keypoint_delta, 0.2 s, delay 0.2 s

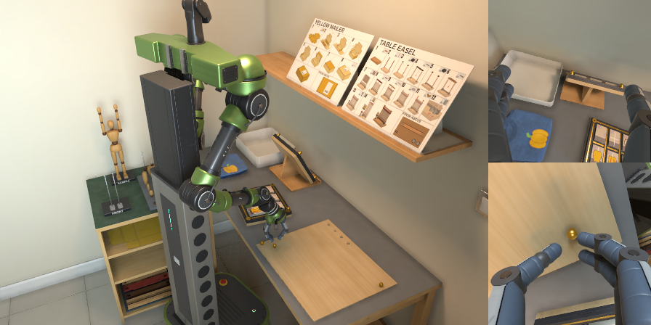R 99 1201 1403, 0 100 0, -100 0 -5, 18, tips 0 -18 146, 12 17 147, -12 17 147. L -54 752 2036, 74 55 38, 52 -11 -85, 126, tips 0 75 145, 12 -74 147, -12 -74 147. Base. Camera 1268, -2 50 87, 100 3 0

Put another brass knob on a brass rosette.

R498527498497499501507500501t500500500i500499500m500500500 L500500500500500500500500500 B500500500
